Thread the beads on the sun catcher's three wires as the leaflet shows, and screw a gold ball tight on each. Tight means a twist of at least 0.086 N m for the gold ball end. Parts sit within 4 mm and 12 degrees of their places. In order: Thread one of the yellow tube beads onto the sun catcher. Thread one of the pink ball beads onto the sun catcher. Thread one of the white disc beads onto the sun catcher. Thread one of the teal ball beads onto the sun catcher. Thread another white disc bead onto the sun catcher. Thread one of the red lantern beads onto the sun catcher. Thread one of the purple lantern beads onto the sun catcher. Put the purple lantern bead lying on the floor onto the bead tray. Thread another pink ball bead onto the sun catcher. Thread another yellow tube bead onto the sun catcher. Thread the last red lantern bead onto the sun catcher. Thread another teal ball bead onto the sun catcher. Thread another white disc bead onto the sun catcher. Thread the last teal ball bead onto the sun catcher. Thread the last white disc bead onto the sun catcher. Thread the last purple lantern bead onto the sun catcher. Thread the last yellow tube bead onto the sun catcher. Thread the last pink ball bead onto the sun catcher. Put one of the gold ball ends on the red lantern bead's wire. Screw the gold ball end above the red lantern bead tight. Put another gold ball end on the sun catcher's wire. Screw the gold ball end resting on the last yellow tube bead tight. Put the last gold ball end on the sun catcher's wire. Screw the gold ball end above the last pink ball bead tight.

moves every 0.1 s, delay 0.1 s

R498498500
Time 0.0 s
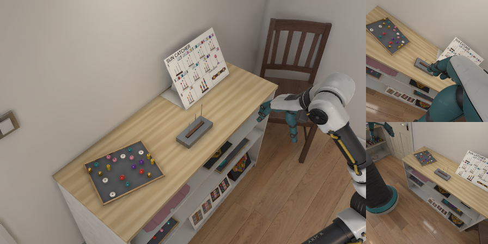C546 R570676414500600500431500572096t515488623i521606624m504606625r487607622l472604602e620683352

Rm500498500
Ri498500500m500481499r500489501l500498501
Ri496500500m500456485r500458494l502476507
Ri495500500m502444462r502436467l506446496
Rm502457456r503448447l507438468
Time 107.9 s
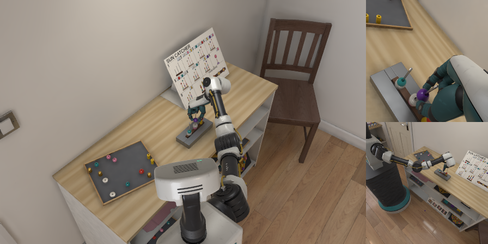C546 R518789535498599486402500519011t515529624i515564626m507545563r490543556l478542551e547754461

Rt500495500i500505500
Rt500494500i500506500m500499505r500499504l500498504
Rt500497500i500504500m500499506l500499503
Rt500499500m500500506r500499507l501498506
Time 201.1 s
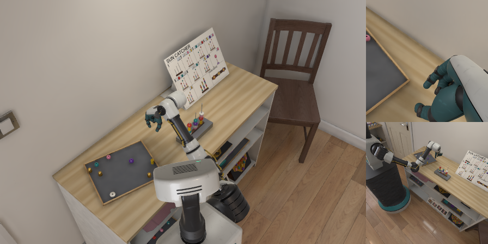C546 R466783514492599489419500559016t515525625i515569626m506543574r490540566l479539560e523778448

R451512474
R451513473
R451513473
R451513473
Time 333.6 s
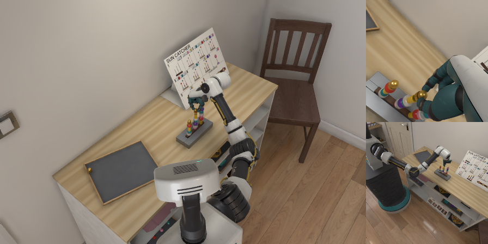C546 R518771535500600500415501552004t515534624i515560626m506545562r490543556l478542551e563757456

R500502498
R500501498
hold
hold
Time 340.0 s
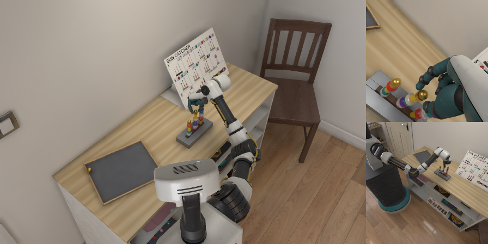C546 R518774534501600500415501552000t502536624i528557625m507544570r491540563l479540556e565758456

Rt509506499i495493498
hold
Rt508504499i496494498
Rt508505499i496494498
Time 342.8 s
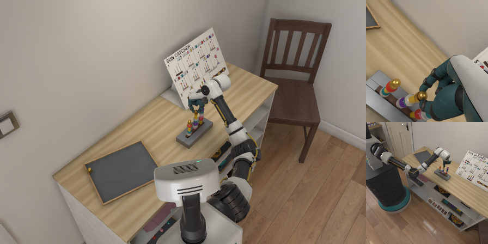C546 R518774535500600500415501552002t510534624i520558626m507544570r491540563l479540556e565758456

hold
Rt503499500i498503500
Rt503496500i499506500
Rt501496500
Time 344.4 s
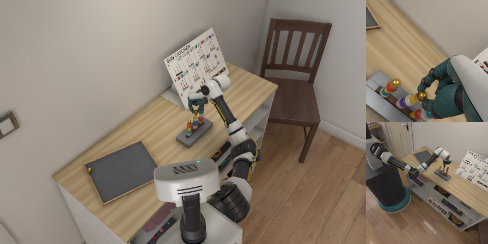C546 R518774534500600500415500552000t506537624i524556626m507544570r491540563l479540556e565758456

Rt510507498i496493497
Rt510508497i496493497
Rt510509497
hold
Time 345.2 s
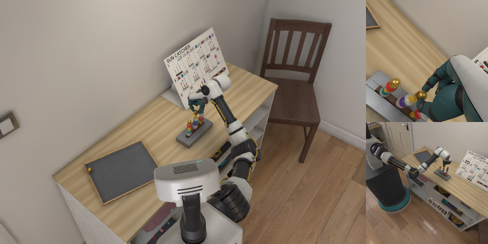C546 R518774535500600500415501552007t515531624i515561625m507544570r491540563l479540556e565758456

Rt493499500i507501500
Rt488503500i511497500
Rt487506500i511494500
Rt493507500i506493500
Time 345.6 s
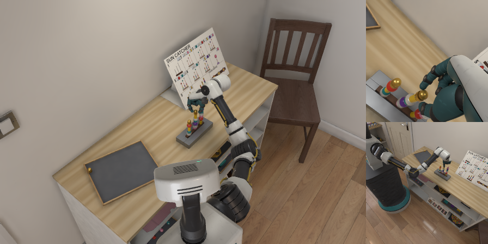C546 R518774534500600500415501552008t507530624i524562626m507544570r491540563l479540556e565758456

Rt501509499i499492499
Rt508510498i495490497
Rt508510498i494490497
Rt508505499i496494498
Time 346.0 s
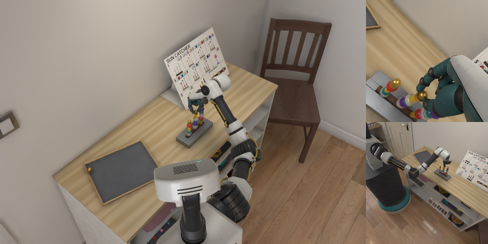C546 R518774534500600500415501552000t505538624i526555625m507544570r491540563l479540556e565758456

hold
Rt509505499i496494498
Rt510506498i496494497
Rt510506498i495494497
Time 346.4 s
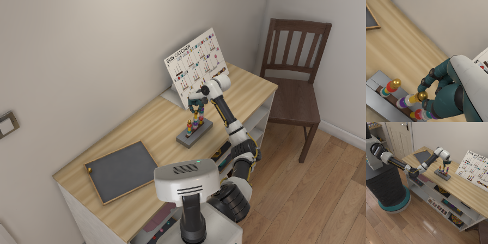C546 R518774534500600500414500552000t506536624i523556626m507544570r491540563l479540556e565758456

Rt510508497
Rt510509497i497492497
R500498498i498492497
Rt507510497
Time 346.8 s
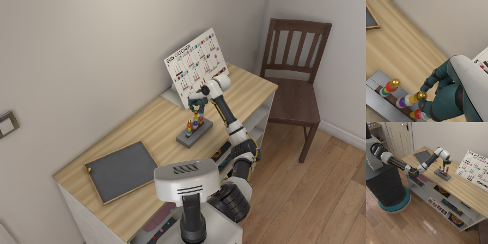C546 R518774535500600500415500552003t512533624i518558626m507544570r491540563l479540556e565758456

Rt503498500i498503500
Rt503495500i499506500
Rt501496500i500505500
Rt495498500i505503500
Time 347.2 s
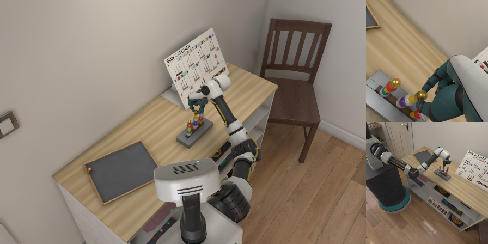C546 R518774535500600500415501552008t516530624i515562625m507544570r491540563l479540556e565758456

Rt489502500i510498500
Rt487505500i512495500
Rt491507500i508493500
Rt498508499i501493499
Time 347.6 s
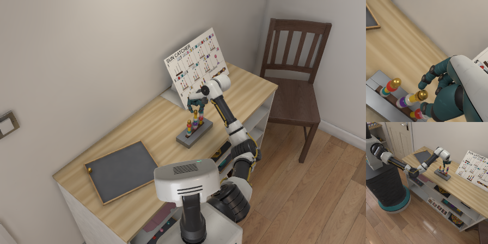C546 R518774534501600500415501552006t504532624i527561626m507544570r491540563l479540556e565758456

Rt505510499i496491498
Rt508510498i494490497
Rt508505499i496493498
Rt508505499i497494498
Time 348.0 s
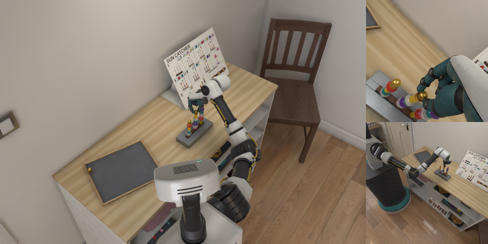C546 R518774534500600500415501552000t505538624i525555625m507544570r491540563l479540556e565758456

Rt509505499i497494498
Rt509506498i496494497
Rt510506498i496494497
Rt510507497i496493497
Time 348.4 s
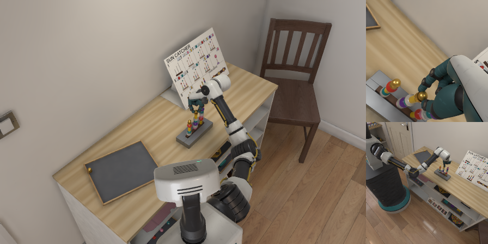C546 R518774534500600500415500552000t507535624i522557626m507544570r491540563l479540556e565758456

Rt510509497i496493497
R500498498
Rt508510497
Rt504499500i499502500
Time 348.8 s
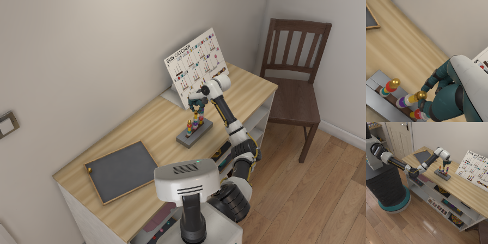C546 R518774535500600500415500552003t513533624i516558625m507544570r491540563l479540556e565758456

Rt503496500i499505500
Rt502495500i499505500
Rt497497500i502504500
Rt491500500i508500500
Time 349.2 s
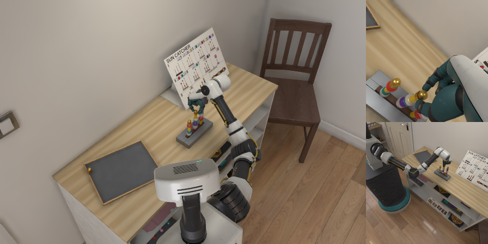C546 R518774535500600500415501552009t516529624i516563625m507544570r491540563l479540556e565758456

Rt487505500i512496500
Rt488507500i510494500
Rt495508499i504493499
Rt503509499i498491499
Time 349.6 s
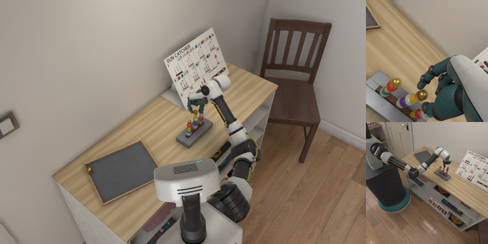C546 R518774534500600500415501552003t503533624i528559625m507544570r491540563l479540556e565758456

Rt508510499i495490498
Rt509506499
Ri496494498
Rt508505499
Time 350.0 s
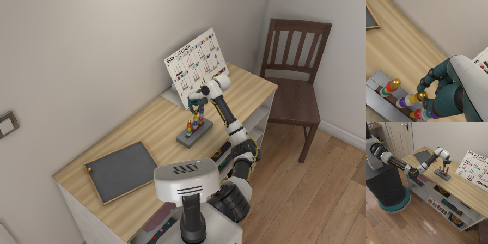C546 R518774534500600500415501552000t505538624i525555626m507544570r491540563l479540556e565758456

Rt509505498i496494497
Ri496494497
Rt510507498i495494497
Rt510508497i496493497
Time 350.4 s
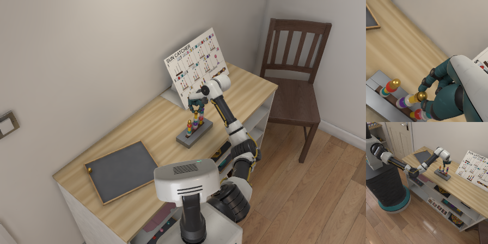C546 R518774535500600500415500552001t508535624i522557626m507544570r491540563l479540556e565758456

Rt509509497i496492497
Rt508510497
Rt504500500i498502500
Rt503497500i499504500
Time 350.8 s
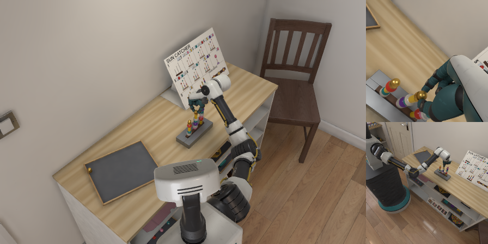C546 R518774535500600500415500552003t514533624i516558625m507544570r491540563l479540556e565758456

Rt502495500i499506500
Rt500496500i501504500
Rt494499500i506502500
Rt489503500i511497500
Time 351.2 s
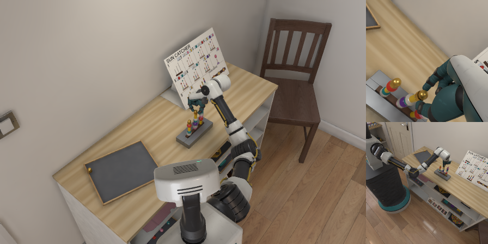C546 R518774534500600500415501552010t515529624i516564626m507544570r491540563l479540556e565758456

Rt487506500i511494500
Rt492507500i507493500
Rt500509499i501492499
Rt506510499i496490498
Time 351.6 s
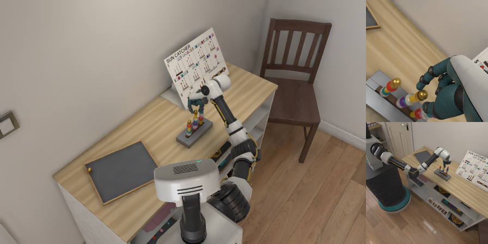C546 R518774534500600500415501552003t503533624i528559626m507544570r491540563l479540556e565758456

Rt508510498i494490497
Rt508505499i495494498
Rt508505499
Rt509505499i497494497
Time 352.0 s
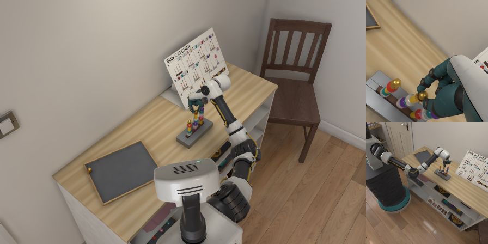C546 R518774534500600500415501552000t505538624i524555626m507544570r491540563l479540556e565758456

Rt509506498i496494497
Rt510506498i496494497
Rt511507497i496493497
Ri496492497
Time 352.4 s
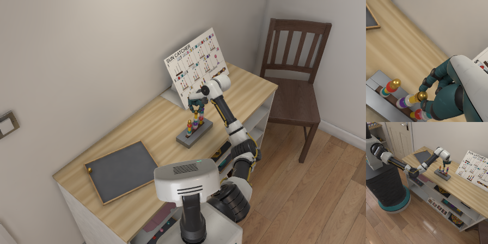C546 R518774535500600500415501552001t509534624i520557626m507544570r491540563l479540556e565758456

Rt509510497
hold
Rt503499500i499503500
Rt502496500i499506500
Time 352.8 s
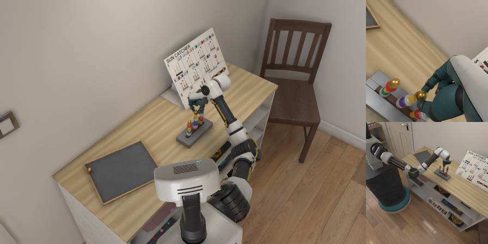C546 R518774535500600500415500552003t515533624i516558625m507544570r491540563l479540556e565758456

Rt501496500
Rt496497500i504503500
Rt490501500i509499500
Rt487505500i512496500
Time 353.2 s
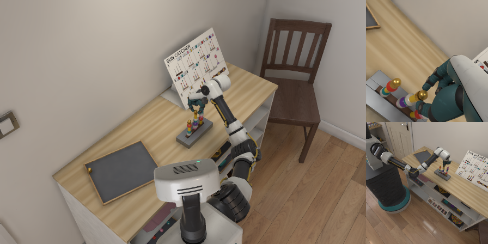C546 R518774534500600500415501552010t514529624i517563625m507544570r491540563l479540556e565758456

Rt490507500i509494500
Rt497508499i503493499
Rt504509499i497491498
Rt508510498i495489497
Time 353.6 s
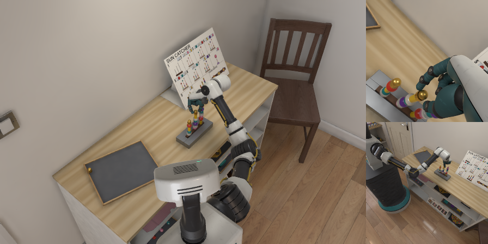C546 R518774535500600500415501552000t503536624i527557625m507544570r491540563l479540556e565758456

Rt509506499i496493498
hold
Rt508505499i496494498
Rt509505498
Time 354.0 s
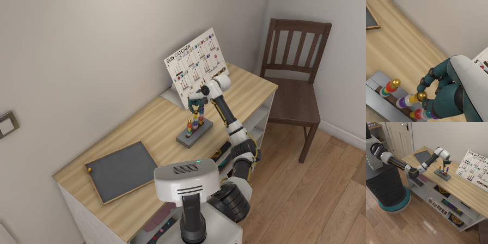C546 R518774535500600500415501552000t506538624i525555625m507544570r491540563l479540556e565758456

Rt509506498i495494497
Rt510507498i495493497
Rt510508497
Ri497493497
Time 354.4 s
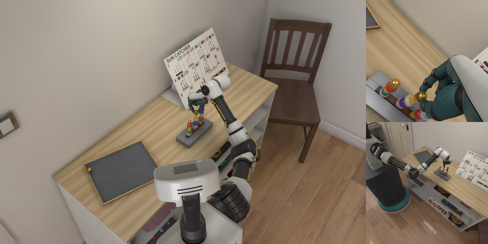C546 R518774535500600500415500552002t510534624i519557625m507544570r491540563l479540556e565758456

Rt508510496
Rt504500500i498502500
Rt503497500i499505500
Rt502496500i499506500
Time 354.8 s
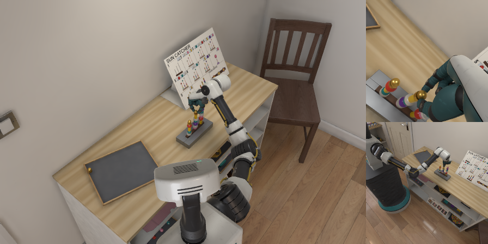C546 R518774535500600500415500552004t514533624i516558625m507544570r491540563l479540556e565758456

Rt499497500i502504500
Rt492499500i507501500
Rt488503500i511497500
Rt488506500i511494500
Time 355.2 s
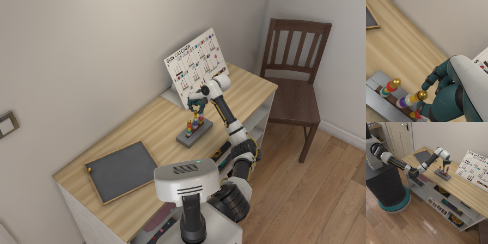C546 R518774534500600500415501552010t511529624i520563625m507544570r491540563l479540556e565758456

Rt494507500i506493500
Rt501509499i499492499
Rt507510499i495490498
Rt508510498i495490497
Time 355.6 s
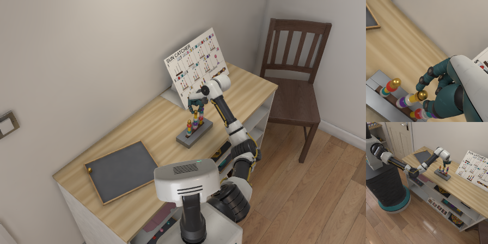C546 R518774534500600500415501552000t503536624i528556625m507544570r491540563l479540556e565758456

Rt508505500i496493498
Rt508505499
Ri496494497
Rt509505498i495494497
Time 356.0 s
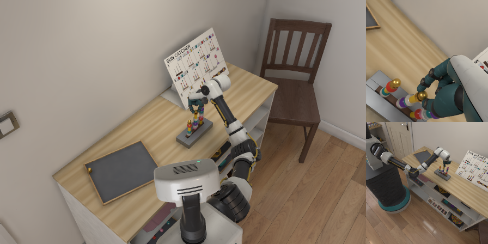C546 R518774534500600500415500552000t506537624i524556626m507544570r491540563l479540556e565758456

Rt510506498
Rt510507497i495493497
Rt509509497
Rt509510497
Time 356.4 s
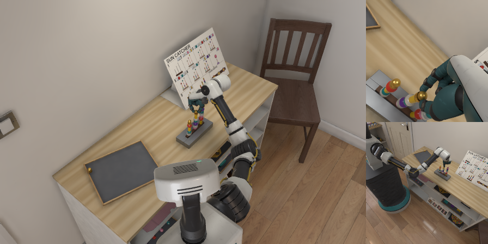C546 R518774535500600500415501552002t510534624i520558626m507544570r491540563l479540556e565758456

hold
Rt503498500i498503500
Rt502495500i498506500
Rt500495500i499505500
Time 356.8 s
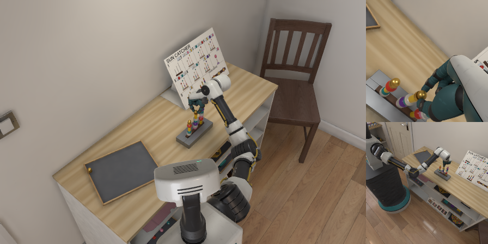C546 R518774535500600500415501552005t515532624i516560626m507544570r491540563l479540556e565758456

Rt495498500i505503500
Rt490502500i510498500
Rt487506500i512495500
Rt491507499i508493499
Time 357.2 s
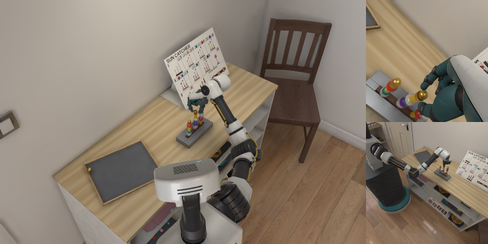C546 R518774534500600500415501552009t509530624i522563626m507544570r491540563l479540556e565758456

Rt498508499i502493499
Rt505509499i496491498
Rt509510499i495490498
Rt509505499i496493498
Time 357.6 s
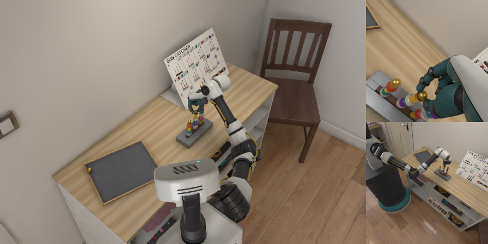C546 R518774534500600500415501552000t505538624i526555625m507544570r491540563l479540556e565758456

hold
Rt508505499i496494498
Rt509506498i496494497
Rt509507498i495494497
